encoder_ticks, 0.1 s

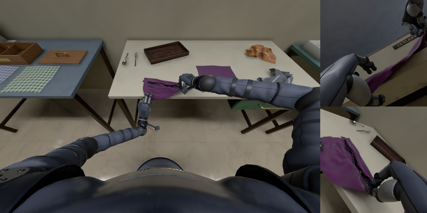R joints 77 49 -99 107 29 -38 63, 586 -130 902, 23 12 -97, 87 42 26, 0, tips 14 42 125, 25 45 124, 7 52 126, -10 43 56, -22 42 51. L joints 27 20 -80 65 -106 -78 144, 559 67 824, 98 -20 -9, -9 1 -100, 59, tips 15 -10 124, 24 -84 125, 6 -84 125, -10 -40 66, -22 -40 60. Torso joints 705. Base. Head 0 57. Camera 120 0 1402, 54 0 -84, 0 -100 0
2919,2606,925,3270,2373,1611,2769,0,14,42,125,25,45,124,7,52,126,-10,43,56,-22,42,51,2350,2279,1142,2787,847,1155,3681,59,15,-10,124,24,-84,125,6,-84,125,-10,-40,66,-22,-40,60,705,0,0,2048,2048,2700

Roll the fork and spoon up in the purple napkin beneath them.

2920,2605,925,3270,2374,1611,2768,0,19,71,111,20,36,119,4,35,117,-10,42,56,-21,41,52,2352,2294,1147,2825,854,1168,3659,60,15,-10,124,24,-84,125,6,-84,125,-10,-41,65,-21,-39,59,705,0,0,2048,2048,2700
